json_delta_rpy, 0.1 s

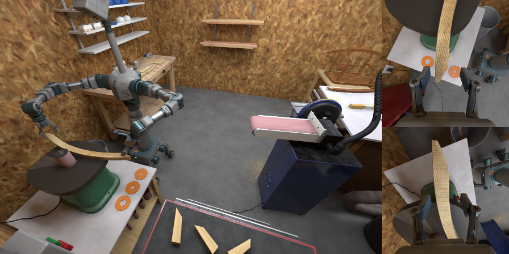R 565 -270 1016, 1 0 -100, -97 25 -1, 66. L 522 324 1015, 21 -54 -82, -94 -34 -1, 66. Base. Camera 991 943 1764, -71 -26 -66, -33 94 -2

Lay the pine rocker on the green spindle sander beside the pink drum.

{"right": {"position": {"x": -10.2, "y": -0.2, "z": 12.6}}, "left": {"position": {"x": -12.4, "y": 7.4, "z": 11.6}}}
